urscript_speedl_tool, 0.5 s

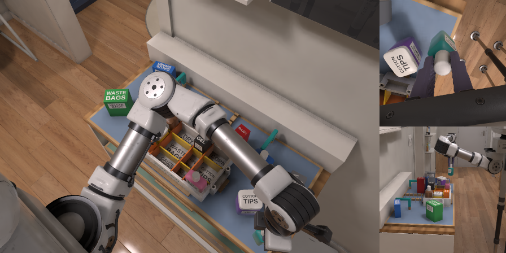R 168 721 127, 1 100 0, -13 0 -99, 22. Base. Camera 908, -2 86 51, 100 3 0

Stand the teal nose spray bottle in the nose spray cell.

speedl(in_tool([-0.189, -0.133, -0.131, 0.00, -0.01, 0.83]), a=5)
rq_move(215)
set_base([0.000, 0.000, 0.000])
